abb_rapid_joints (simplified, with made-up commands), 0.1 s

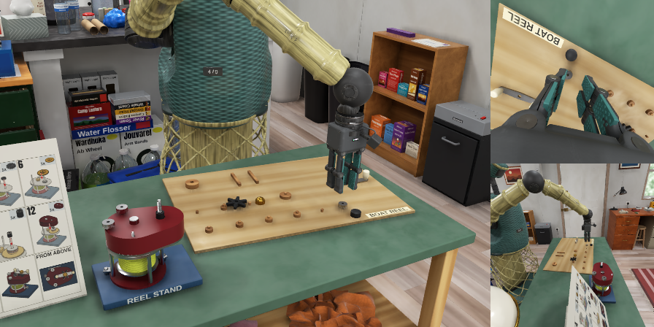R joints 121 -17 47 78 -40 -55 39, 686 322 87, 0 -1 -100, 46 -89 0, 30. Torso joints 552. Camera 1755 50 631, -91 3 -42, 3 100 2
MoveAbsJ [121.2,-17.3,47.4,78.1,-40.0,-55.3,38.8], v10, fine, tool0;
g_MoveTo 29.8;
Set_torso [551.9];

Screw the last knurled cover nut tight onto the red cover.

MoveAbsJ [118.3,-17.5,48.3,77.9,-43.9,-54.3,36.6], v300, fine, tool0;
Set_torso [552.9];
